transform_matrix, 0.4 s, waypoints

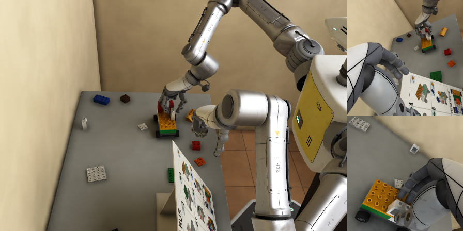R 544 -258 100, 3 4 -100, 100 -1 3, 25, tips 15 30 134, 26 71 135, 6 71 135, -11 43 67. L 479 181 370, 0 0 -100, -45 89 0, 67, tips 12 -9 134, 25 -92 136, 7 -92 135, -11 -43 71. Base. Camera 641 878 1076, -7 -75 -66, -100 4 6
right matrix: 0.008 1.000 0.029 0.544 0.999 -0.009 0.037 -0.258 0.037 0.029 -0.999 0.100; gripper: 0.025; thumb: 0.015 0.030 0.134; index: 0.026 0.071 0.135; middle: 0.006 0.071 0.135; ring: -0.011 0.043 0.067
left matrix: -0.894 -0.448 -0.001 0.479 -0.448 0.894 0.004 0.181 -0.001 0.004 -1.000 0.370; gripper: 0.067; thumb: 0.012 -0.009 0.134; index: 0.025 -0.092 0.136; middle: 0.007 -0.092 0.135; ring: -0.011 -0.043 0.071
base: 0.000 0.000 0.000

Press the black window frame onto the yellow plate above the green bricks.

right matrix: 0.000 1.000 0.030 0.544 0.999 -0.001 0.037 -0.258 0.037 0.030 -0.999 0.130; gripper: 0.024; thumb: 0.015 0.031 0.134; index: 0.025 0.071 0.135; ring: -0.011 0.043 0.071
left gripper: 0.068; thumb: 0.011 -0.009 0.134
